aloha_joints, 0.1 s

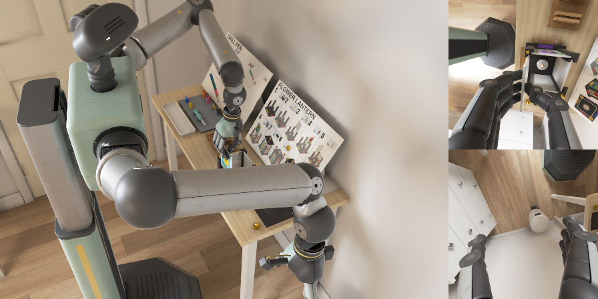R joints -5 127 -3 105 -70 33 22, 413 -531 354, 0 0 -100, 0 100 0, 126, tips 0 -75 145, 23 74 147, 0 74 147, -23 74 147. L joints 109 29 -115 120 -67 14 11, 406 109 198, -13 -4 -99, 97 21 -13, 0, tips 0 9 144, 23 -7 146, 0 -7 146, -23 -6 146. Torso joints 760. Base. Camera 135 -968 1209, 18 72 -67, 97 -24 0
[1.905, 0.511, -2.007, 2.099, -1.161, 0.245, 0.194, 0.00, 0.000, 0.009, 0.144, 0.023, -0.007, 0.146, 0.000, -0.007, 0.146, -0.023, -0.006, 0.146, -0.092, 2.215, -0.059, 1.833, -1.219, 0.574, 0.379, 1.00, 0.000, -0.075, 0.145, 0.023, 0.074, 0.147, 0.000, 0.074, 0.147, -0.023, 0.074, 0.147, 0.760, 0.000, 0.000, 0.000]

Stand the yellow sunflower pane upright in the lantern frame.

[1.832, 0.491, -2.046, 2.067, -1.124, 0.168, 0.173, 0.00, 0.000, -0.017, 0.128, 0.023, 0.009, 0.138, 0.000, 0.008, 0.139, -0.023, 0.010, 0.138, -0.092, 2.216, -0.058, 1.833, -1.219, 0.574, 0.379, 1.00, 0.000, -0.075, 0.145, 0.023, 0.074, 0.147, 0.000, 0.074, 0.147, -0.023, 0.074, 0.147, 0.759, 0.000, 0.000, 0.000]
